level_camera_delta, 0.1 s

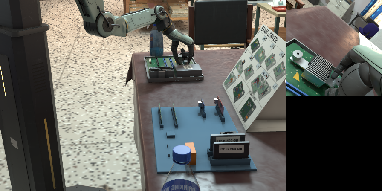R 179 580 1747, 2 100 0, 100 -2 5, 14, tips 19 33 149, 21 79 150, 8 52 90, -13 49 80. Base. Camera 1398, -1 40 92, 100 2 0

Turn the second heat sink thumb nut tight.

R501500485500500500501t500499500i499502500m500500500r500500500 B500500500
